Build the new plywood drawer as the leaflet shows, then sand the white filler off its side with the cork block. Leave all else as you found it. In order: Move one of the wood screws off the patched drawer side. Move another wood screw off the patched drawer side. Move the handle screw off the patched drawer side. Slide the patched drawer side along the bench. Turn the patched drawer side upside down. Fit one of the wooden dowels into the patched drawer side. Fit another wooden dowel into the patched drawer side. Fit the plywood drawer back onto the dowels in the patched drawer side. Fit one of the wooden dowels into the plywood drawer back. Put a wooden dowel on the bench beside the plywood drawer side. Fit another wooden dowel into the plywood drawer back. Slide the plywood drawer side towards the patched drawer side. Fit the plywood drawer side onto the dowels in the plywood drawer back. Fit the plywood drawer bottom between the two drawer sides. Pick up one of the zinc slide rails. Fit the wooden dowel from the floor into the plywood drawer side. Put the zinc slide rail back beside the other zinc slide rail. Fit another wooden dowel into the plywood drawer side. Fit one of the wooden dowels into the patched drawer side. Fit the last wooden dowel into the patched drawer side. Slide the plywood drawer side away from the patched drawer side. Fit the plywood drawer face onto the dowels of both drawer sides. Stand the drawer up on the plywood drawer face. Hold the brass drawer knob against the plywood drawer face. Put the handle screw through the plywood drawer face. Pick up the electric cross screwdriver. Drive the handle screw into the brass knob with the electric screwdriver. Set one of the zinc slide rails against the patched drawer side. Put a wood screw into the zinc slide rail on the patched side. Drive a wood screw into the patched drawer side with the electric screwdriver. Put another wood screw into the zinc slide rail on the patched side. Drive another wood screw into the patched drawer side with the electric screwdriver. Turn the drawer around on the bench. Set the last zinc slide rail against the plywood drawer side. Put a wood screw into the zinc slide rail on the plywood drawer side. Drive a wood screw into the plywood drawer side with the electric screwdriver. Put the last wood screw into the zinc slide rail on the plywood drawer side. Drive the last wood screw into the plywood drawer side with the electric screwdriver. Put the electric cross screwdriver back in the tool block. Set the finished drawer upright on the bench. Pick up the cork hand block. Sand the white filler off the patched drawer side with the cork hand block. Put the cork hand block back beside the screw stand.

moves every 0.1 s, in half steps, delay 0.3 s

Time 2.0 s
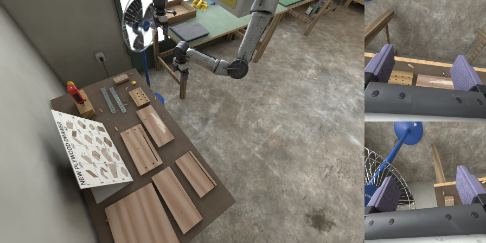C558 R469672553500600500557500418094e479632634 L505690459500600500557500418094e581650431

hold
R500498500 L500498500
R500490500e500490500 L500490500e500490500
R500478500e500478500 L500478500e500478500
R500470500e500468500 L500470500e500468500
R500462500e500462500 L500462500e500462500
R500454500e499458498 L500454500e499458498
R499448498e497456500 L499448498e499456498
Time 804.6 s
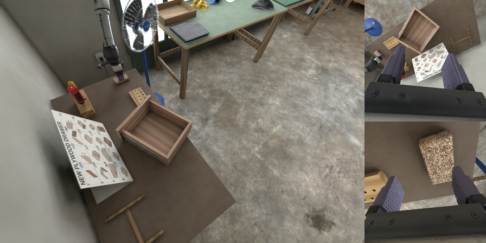C558 R399710474500600500448500585082e394598521 L509537360517599499491500400062e567508406

R501500502500500500500
R500500500
R499504498
R504520495500502500500
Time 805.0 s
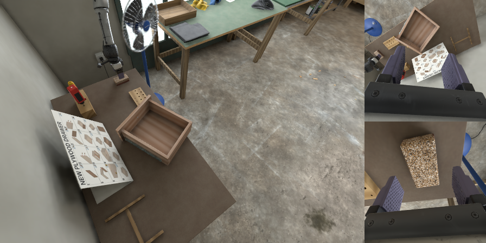C558 R397712480500600500442500581082e393596522 L509537360517599499491500400062e567508406

R505538494
R504542495500502500500
R500538497
R500534500
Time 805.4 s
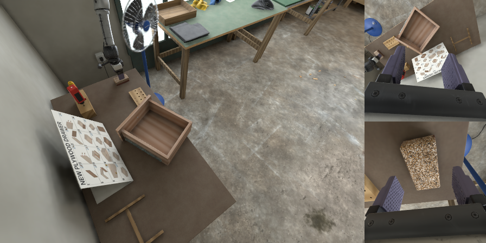C558 R397715479500600500442500582082e394598521 L509537360517599499491500400062e567508406

R502530499
R502518499
hold
hold
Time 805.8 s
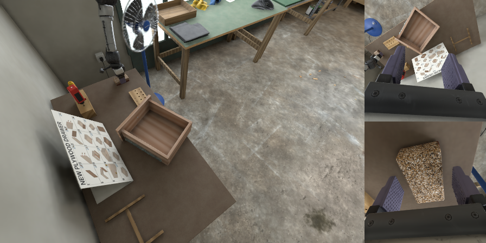C558 R397723479500600500443500582082e399605518 L509537360517599499491500400062e567508406

R498500501500502500460
R500500500500502500460
R500500500500500500460
hold
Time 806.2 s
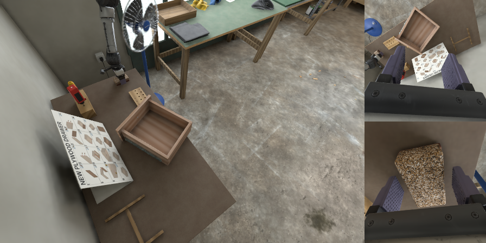C558 R397725479500600500443500582082e400607517 L509537360517599499491500400062e567508406

R500500500500500500460
R500498500500500500460
R500500500500500500460
R500500500500500500490
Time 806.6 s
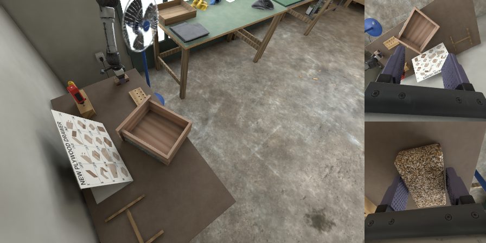C558 R397725479500600500443500582059e400607517 L509537360517599499491500400062e567508406

R500500500500500500490
R500500500500500500490
hold
hold
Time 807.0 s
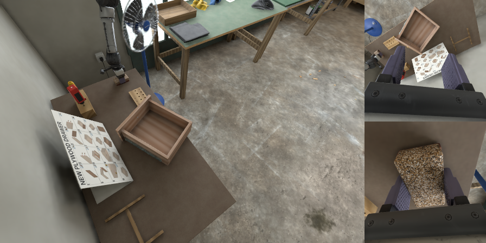C558 R397725479500600500443500582054e400607517 L509537360517599499491500400062e567508406

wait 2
R500486500 L501522502501512502488
R502470499501500502500e485480516 L504546505501524502500
R507452490502500503500e480472517 L506572505504538502500
R522442476505500504500e478470511 L508590507504548502500
R537438456508500507500e486482501 L509598508505552504500
R550440443507500510500 L510600510505552504500
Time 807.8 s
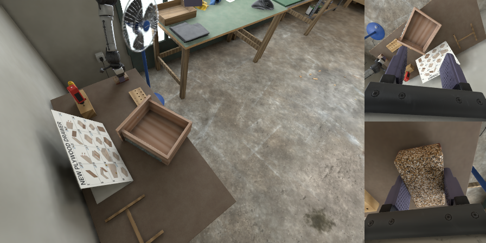C558 R398721478499600500443499582054e398605519 L509544361516599497479501402052e570510405

R557440436505502514500 L509600508505554504500
R556438431502502516500 L509602508505554504500e531554488
R555438433499502518500 L509600508505554504500
R556440431494502519500 L509600508504554502500
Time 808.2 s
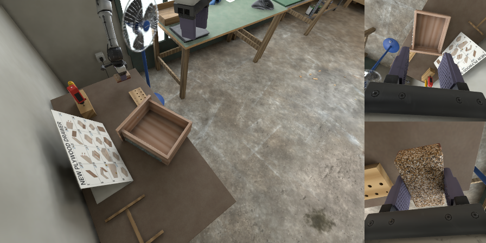C558 R406707469493600505444492582054e395600520 L511565362512599495443503418050e578520401

R561444435488504521500 L509600508504552502500
R565448437484506522500 L508600511505552504500e519554496
R577456446475506521500 L508600511505552504500e519554499
R587464453470506520500 L509598508504554505500e514556499
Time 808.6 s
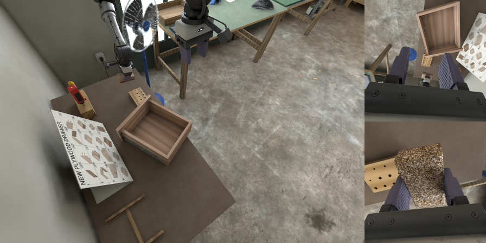C558 R418694454479598502447487584054e397604516 L513587364508600495415504447050e584533398

R592470460466508518500 L508600511504554505500e510558500
R595468457462510516500 L510600510504552502500e511556505
R594468456456512515500 L509600508504552502500e504556505
R592466457451512511500 L507600510505554504500
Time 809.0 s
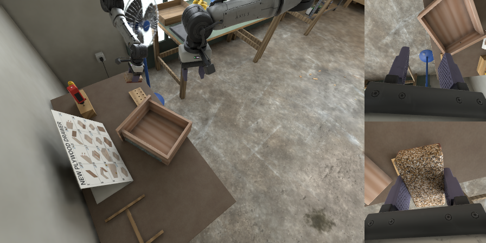C558 R435685443465592486453495588054e406614514 L514608366503600496401503484050e587545398

R595466457446512507500 L508600511505554504500
R594464456441512504500 L508596511504552505500
R594464456437512499500 L508578507502542503500
R594464459436512495500 L506556505501530502500
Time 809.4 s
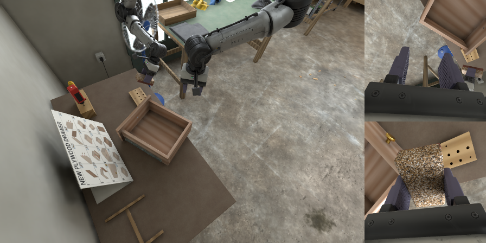C558 R455678434454579460460521589054e422625514 L516630369500600499403501524050e588557399

R591462458434512491500 L502528503501516502500
R589462459432510488500
R589464462433508483500
R586464464433508480500
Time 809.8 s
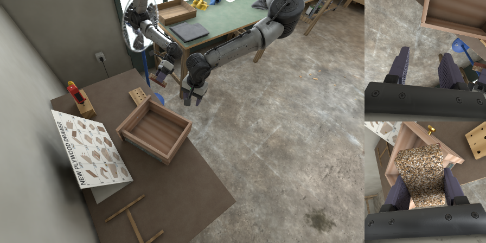C558 R475670425450555434469560574054e440632514 L518645370499600501413498550050e587568401

R584464466433506477500 L500500500
R580466466435504476500
R561472475447502479500e543506454
R544480482461502484500
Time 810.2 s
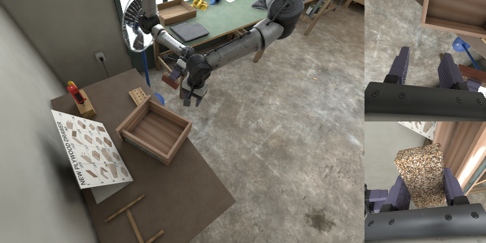C558 R494662417450524417484592536054e456636510 L518645370498600501414498550050e588568401

R521490492480502493500
R508496497493500498500
hold
hold
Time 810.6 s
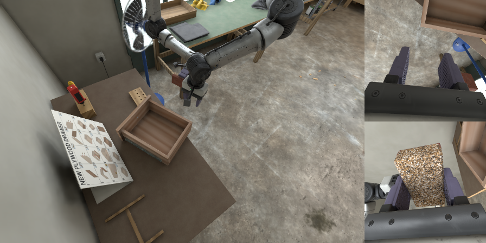C558 R506657412450500413498600502054e466638501 L518645370498600501414498550050e588568401

hold
R500506500 L500506500
R500516500e500516500 L500516500e496510498
R500528500e500530500 L500528500e498522497
R500538500e500540500 L500538500e499536498
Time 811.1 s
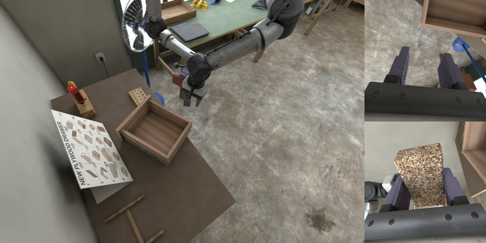C558 R507656412450500413498600501054e466638501 L518645370498600501414498550050e588568401

R498546501e500540500 L498546501e498544501
R500552500e502542499 L498552501e497550502
R500546500e502542499 L500546500e498546501
R500544500e502542499 L500544500e500544500
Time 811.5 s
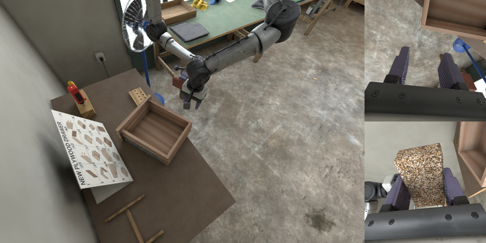C558 R507662412450500413498600501054e467643501 L518651370498600501414498550050e587573401

R500540500e500542500 L502540499e500540500
R500540500e500542500 L500540500e500540500
R500540500e500542500 L500540500e500542500
R500540500e500542500 L500540500e500542500
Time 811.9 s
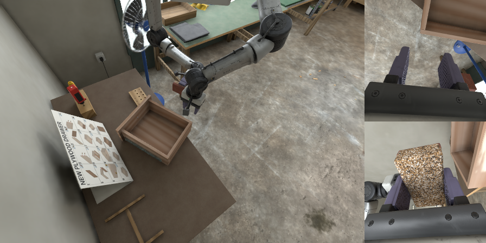C558 R506673412450500413498600501054e467652500 L518662370498600501414498550050e587583401

R500540500e500542500 L500542500e500542500
R500542500e500542500 L500542500e500542500
R500544500e500542500 L500544500e500542500
R500542500e500542500 L500542500e500542500
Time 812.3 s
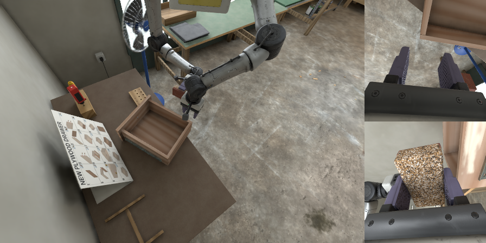C558 R506681412450500413498600501054e467661500 L518670370498600501414498550050e587592401

R500540500e500542500 L500540500e500540500
R500540500e500542500 L500540500e500540500
R500540500e500542500 L500540500e500540500
R500540500e500542500 L500540500e500542500
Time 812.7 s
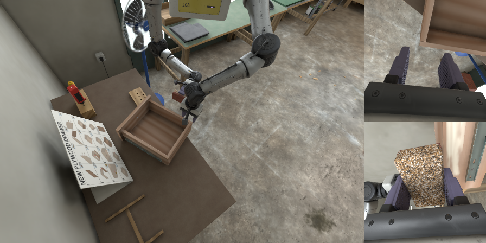C558 R506691412450500413498600501054e467670500 L518680370498600501414498550050e587601401

R500540500e500542500 L500540500e500542500
R500536500e498542501 L500538500e500540500
R500528500e498540501 L500528500e502532499
R500516500e498526501 L500516500e502518499
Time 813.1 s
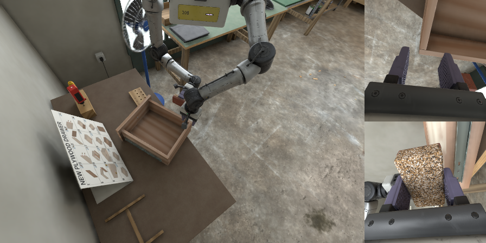C558 R506699412450500413498600501054e467679500 L518688370498600501414498550050e587610401

Le499506498
hold
hold
hold
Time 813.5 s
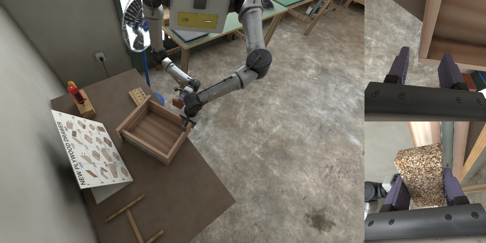C558 R506705412450500413498600501054e466687501 L518694370498600501414498550050e587617401

hold
L500518500
L500536500
L498546501
L500544500
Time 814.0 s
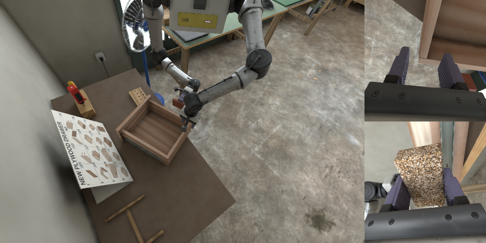C558 R506705412450500413498600501054e466687501 L518695370498600501414498550050e587616401

L502544499
L502542499
L500526500
hold
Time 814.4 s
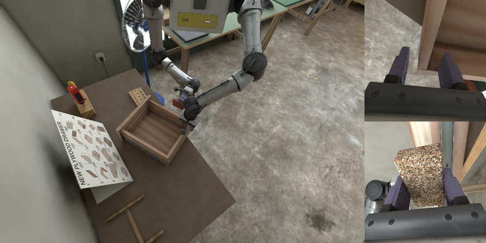C558 R506705412450500413498600501054e466687501 L518703370498600502414498550050e585622402

L499500498
L500500500497500500460
L500500500499500498460
L500500500500500500460
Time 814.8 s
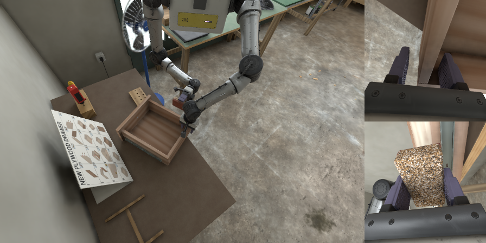C558 R506705412450500413498600501054e466687501 L518709370498600502414498550050e583626404

L499500498500500500460
L500500500500500500464
hold
hold
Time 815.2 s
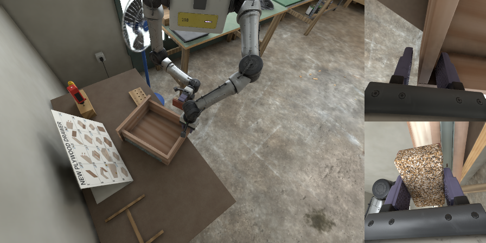C558 R506705412450500413498600501054e466687501 L518709370499600501414498550036e583625403

hold
hold
hold
R501500482
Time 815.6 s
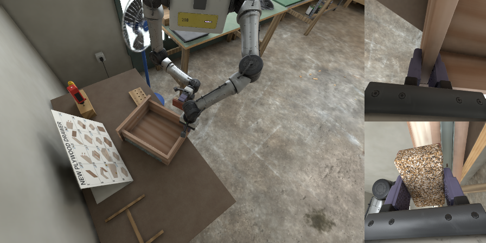C558 R506705412450500413498600501054e466687501 L518709370499600501413498550015e583626404

R505502459
R507502432
R506502421
R500500428
R497500448
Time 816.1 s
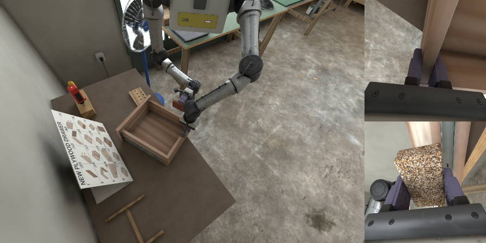C558 R507706408450500413498600501054e468687498 L518709370498600501413498550015e583626404

R490502465
R485500473
R477500479502498499500
R460500480502496499500
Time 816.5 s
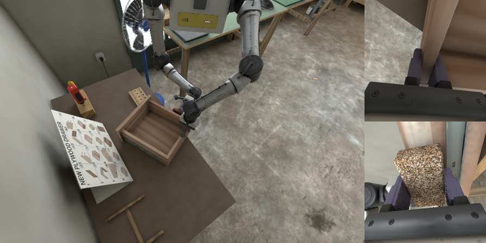C558 R507706393450500413498600501054e472686487 L518709370498600501413498550015e583626404

R417498502500494500500
R375498530500496500500
R356496547500496500500
R370494543500496500500e379480552
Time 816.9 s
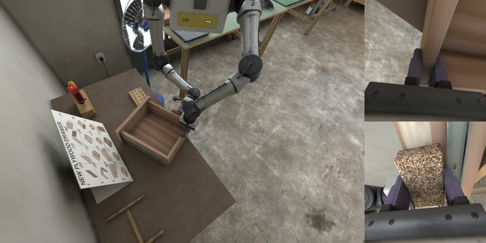C558 R505706391452500412498600501054e469686486 L517709370498600501412498548015e582626404

R432496515
R503498483499504498500
R567500453499508498500
R605500433500512500500
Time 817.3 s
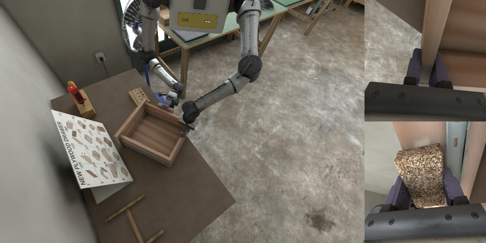C558 R481706401458501409498600502054e445684499 L517709370498600501412498547017e582626404

R619498425500512500500
R613496427500512500500
R574496446500508500500
R537494466
